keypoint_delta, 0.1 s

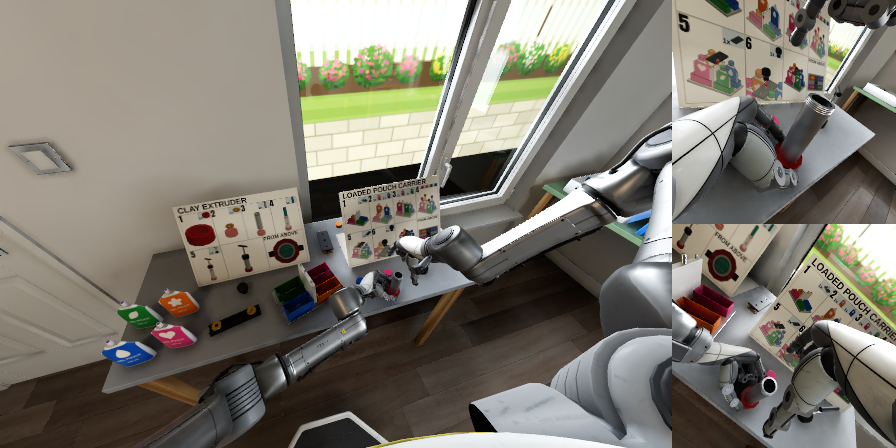R 203 583 415, 0 100 0, -41 0 91, 73, tips 9 -10 133, 17 112 134, 6 47 80, -11 43 71. L 202 727 420, 82 57 -3, -3 0 -100, 26, tips 13 -19 134, 17 -75 135, 7 -48 68, -11 -47 60. Camera 743, 0 69 72, 100 0 0

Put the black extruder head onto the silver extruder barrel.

R506501504500499513500499486t502509501i500488501m500500500r500500500 L500500500500499515500499485t501480496i502520494m500500500r500500500
